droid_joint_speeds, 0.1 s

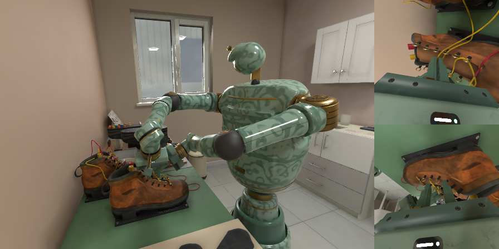R joints 107 1 -115 62 -118 120 -60, 534 -87 941, -13 -41 -90, 97 -23 -4, 28. L joints 85 -13 -107 88 50 -108 41, 507 -153 926, 88 -11 -46, -43 23 -88, 4. Torso joints 298. Base. Camera 710 511 1280, -47 -85 -22, -87 49 -3

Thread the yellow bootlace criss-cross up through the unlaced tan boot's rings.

[-0.02, -0.13, -0.06, -0.32, 0.02, 0.02, -0.21, 0.74, -0.03, 0.09, 0.02, -0.08, -0.21, 0.36, 0.09, 1.00, 0.000, 0.000, 0.000, 0.00]
